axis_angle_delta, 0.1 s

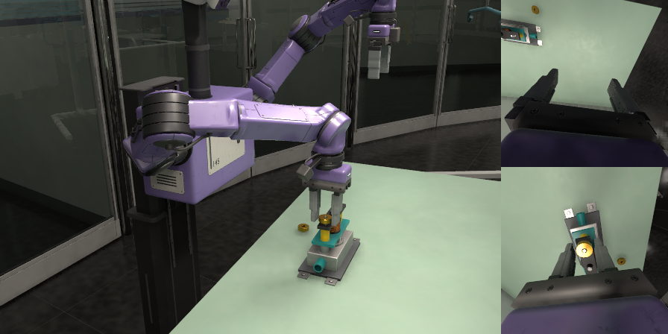R 475 -159 133, 0 0 -100, -100 1 0, 37. L 475 242 393, 0 0 -100, 0 100 0, 94. Base. Camera 793 -1079 609, -45 82 -35, 88 47 -3

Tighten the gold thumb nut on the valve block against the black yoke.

right position: 0.0 0.0 0.0; rotation: 0.00 0.00 1.00 41.0
left position: 0.0 0.0 0.0
base: 0.0 0.0 0.0
